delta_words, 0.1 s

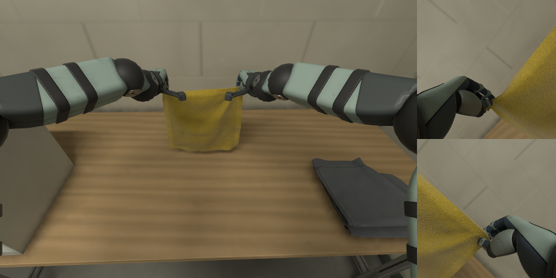R 104 333 581, -11 88 46, -3 -47 88, 0, tips 15 38 101, 19 50 105, 4 49 105, -11 44 102. L -142 324 573, -1 88 48, 4 48 -88, 0, tips 10 -42 101, 19 -45 105, 1 -47 106, -11 -40 103. Base. Head 0 43. Camera 661, 0 69 73, 100 0 0

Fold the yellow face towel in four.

R down 6 away 18 tipaway 1 tipright 1t502527483i498480491m500490494r500500500 L right 1 down 5 away 19 tipaway 1t508475483i497520489m503513493 B500500500
